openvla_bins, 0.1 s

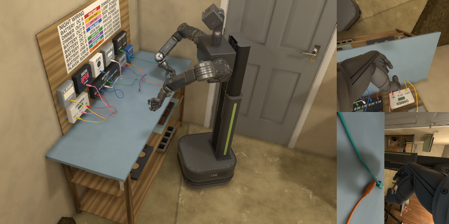R 20 -249 2360, -1 99 -11, 100 2 5, 15, tips 14 20 91, 14 58 92, 5 36 63, -9 34 56, -18 33 50. L -122 -34 1804, -95 29 -10, -15 -73 -67, 12, tips 14 -22 91, 14 -57 91, 5 -36 62, -8 -34 56, -18 -33 50. Base. Camera 2120, 3 -77 -64

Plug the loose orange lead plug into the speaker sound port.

128 131 128 128 128 128 47 128 128 128 128 128 128 128 128 128 128 128 128 128 128 128 128 128 128 128 128 128 38 128 128 128 128 128 128 128 128 128 128 128 128 128 128 128 128 128 128
